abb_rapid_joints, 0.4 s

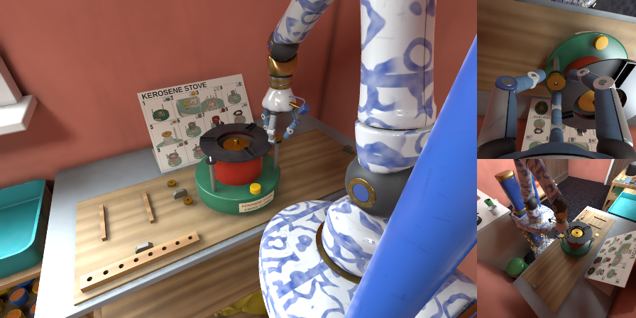R joints -1 10 -11 121 3 48 -78, 420 -52 986, 1 0 -100, 39 92 0, 41, tips 0 -29 147, 24 14 147, -25 14 147. Torso joints 539. Base. Camera -107 336 1366, 73 -36 -58, -46 -89 -3
MoveAbsJ [-1.3,10.5,-10.6,121.1,2.9,48.4,-78.3], vmax, fine, tool0;
g_MoveTo 40.7;
Set_thumb [0.0,-28.6,146.5];
Set_index [24.3,14.3,146.6];
Set_middle [-24.6,14.0,146.9];
Set_torso [539.3];
Set_base [0.0,0.0,0.0];

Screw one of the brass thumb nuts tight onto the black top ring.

MoveAbsJ [4.7,10.5,-4.1,120.8,1.4,48.8,-126.6], vmax, fine, tool0;
g_MoveTo 22.1;
Set_thumb [0.0,-19.7,146.5];
Set_index [17.8,10.3,146.6];
Set_middle [-17.1,10.0,146.9];
Set_base [0.0,0.1,0.0];
